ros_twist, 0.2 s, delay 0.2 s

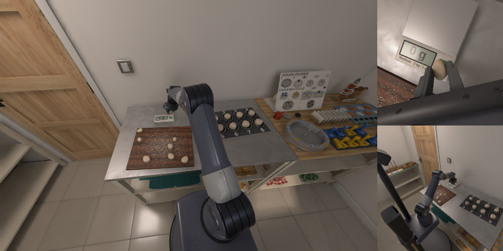R 721 152 90, 33 21 -92, 55 -84 1, 26. Base. Head -10 48. Camera 19 140 707, 66 -12 -74, -18 -98 0

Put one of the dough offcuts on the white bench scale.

twist: {linear: {x: 0.160, y: 0.054, z: -0.023}, angular: {x: 0.03, y: 0.01, z: 0.47}}
gripper: {position: 0.025}
cmd_vel: {linear: {x: 0.000, y: 0.000}, angular: {z: 0.00}}
head: {pan: 0.00, tilt: 0.00}
